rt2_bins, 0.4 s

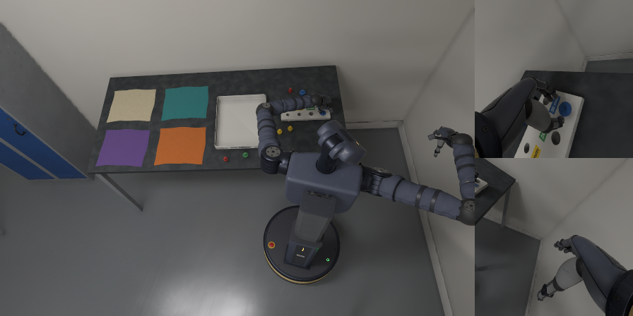R 374 -483 335, 0 0 -100, 100 0 0, 96, tips 15 -12 123, 21 106 124, 4 106 125, -13 107 122, -28 104 102. L 656 46 72, 4 2 -100, -89 45 -3, 40, tips 15 -19 124, 23 -74 125, 6 -74 125, -10 -41 66, -22 -39 60. Base. Camera -574 76 1734, 42 21 -88, 27 -96 -9

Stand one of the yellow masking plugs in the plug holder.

0 128 128 128 128 128 128 0 128 128 128 128 128 128 128 128 128 128 128 128 128 128 128 101 159 137 127 131 131 148 128 128 128 128 128 128 128 128 128 128 128 128 128 128 128 128 128 128
